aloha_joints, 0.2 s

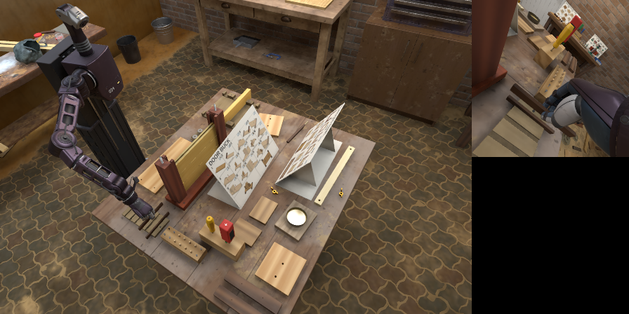R joints 81 68 -122 70 80 -16 32, 507 -486 95, 0 2 -100, 97 -24 0, 3, tips 13 31 104, 20 46 106, 5 46 105, -8 34 48, -17 33 46. Torso joints 743. Base. Camera 1153 -942 1232, -26 59 -77, 94 32 -8
[1.418, 1.191, -2.131, 1.213, 1.398, -0.284, 0.556, 0.03, 0.013, 0.031, 0.104, 0.020, 0.046, 0.106, 0.005, 0.046, 0.105, -0.008, 0.034, 0.048, -0.017, 0.033, 0.046, 0.743, 0.000, 0.000, 0.000]

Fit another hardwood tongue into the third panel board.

[1.485, 1.190, -1.994, 1.154, 1.658, -0.473, 0.224, 0.00, 0.014, 0.043, 0.100, 0.019, 0.040, 0.104, 0.004, 0.042, 0.103, -0.008, 0.034, 0.048, -0.016, 0.033, 0.046, 0.742, 0.000, 0.000, 0.000]
